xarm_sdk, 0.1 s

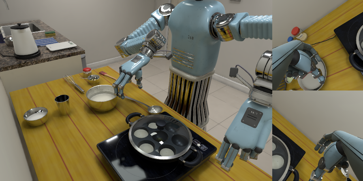R 508 85 1032, 1 1 -100, 99 11 1, 93, tips 11 25 126, 25 135 128, 6 135 127, -9 63 67, -21 61 58. L 461 520 1038, -47 -9 -88, -87 -15 47, 50, tips 14 -59 129, 25 -126 128, 7 -126 128, -10 -63 64, -21 -62 56. Camera 902 665 1458, -51 -69 -52, -81 59 0
right.set_servo_cartesian([507.8, 85.0, 1031.9, 179.3, -0.6, 96.3])
right.set_gripper_position(731)
right.move_thumb(11.4, 25.3, 126.4)
right.move_index(24.7, 134.5, 127.7)
right.move_middle(6.2, 134.7, 127.4)
right.move_ring(-9.3, 62.7, 66.7)
right.move_little(-20.7, 60.8, 58.3)
left.set_servo_cartesian([460.6, 519.6, 1038.3, 151.7, -0.2, -80.1])
left.set_gripper_position(397)
left.move_thumb(13.5, -59.3, 128.6)
left.move_index(24.7, -126.3, 127.7)
left.move_middle(7.0, -126.2, 127.8)
left.move_ring(-9.7, -63.1, 64.2)
left.move_little(-21.2, -61.6, 56.5)

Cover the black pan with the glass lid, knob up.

right.set_servo_cartesian([516.5, 46.0, 1043.6, 179.8, 0.0, 93.3])
right.set_gripper_position(732)
right.move_thumb(11.3, 25.2, 126.4)
right.move_index(24.6, 134.7, 127.7)
right.move_middle(6.1, 134.0, 127.7)
right.move_ring(-10.2, 63.2, 67.0)
right.move_little(-19.8, 60.7, 58.8)
left.set_servo_cartesian([460.6, 520.0, 1038.2, 151.7, -0.1, -80.0])
left.set_gripper_position(396)
left.move_thumb(13.6, -59.6, 128.6)
left.move_index(24.8, -126.5, 127.7)
left.move_middle(7.0, -126.4, 127.8)
left.move_ring(-10.0, -62.6, 64.8)
left.move_little(-20.6, -61.1, 56.7)
